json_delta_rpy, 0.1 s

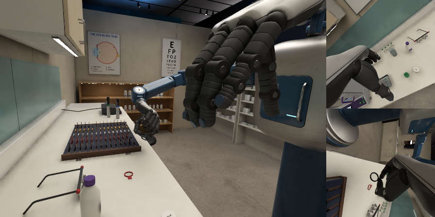R 639 -352 117, 50 52 -69, -72 69 0, 0, tips 24 50 155, 26 80 157, 9 62 96, -14 59 86, -31 58 78. L 629 236 372, 0 0 -100, -100 0 0, 136, tips 21 16 175, 30 -149 177, 6 -149 178, -18 -150 173, -40 -147 146. Camera 842 454 421, -35 -92 -19, -94 35 4

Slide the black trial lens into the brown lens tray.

{"right": {"position": {"x": 0.6, "y": -13.6, "z": 3.0}, "rotation": {"roll": 2.2, "pitch": -3.0, "yaw": -3.8}}, "left": {"position": {"x": 0.0, "y": 0.1, "z": 0.0}}}
